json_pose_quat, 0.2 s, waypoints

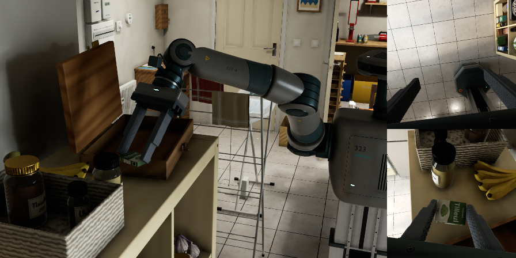R 757 -561 1561, 62 -20 -76, -32 -95 0, 59. L 622 240 1523, 0 0 -100, 0 -100 0, 128. Camera 1687 -121 1973, -90 -29 -33, -31 95 1
{"right": {"position": [0.757, -0.561, 1.561], "rotation": [0.054, 0.926, -0.152, 0.342], "gripper": 0.059}, "left": {"position": [0.622, 0.240, 1.523], "rotation": [0.000, -1.000, 0.000, 0.001], "gripper": 0.128}}

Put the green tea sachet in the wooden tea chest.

{"right": {"position": [0.696, -0.587, 1.562], "rotation": [0.091, 0.904, -0.252, 0.334], "gripper": 0.057}, "left": {"position": [0.623, 0.240, 1.523]}}
